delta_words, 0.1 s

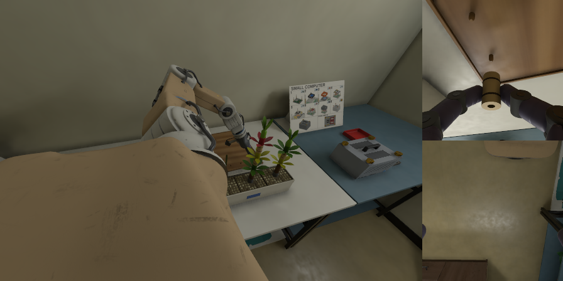R 380 308 -185, 0 100 0, -23 0 97, 126, tips 0 -74 146, 0 74 147. L 206 553 541, 50 86 0, 0 0 100, 11, tips 0 13 145, 0 -14 146. Base. Head 77 40. Camera 615, 0 65 76, 100 0 0

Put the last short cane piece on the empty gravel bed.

Rt500500500i500500500 L left 1 up 12 tipaway 0 close 11t500485493i500522490 B500500500 E500500
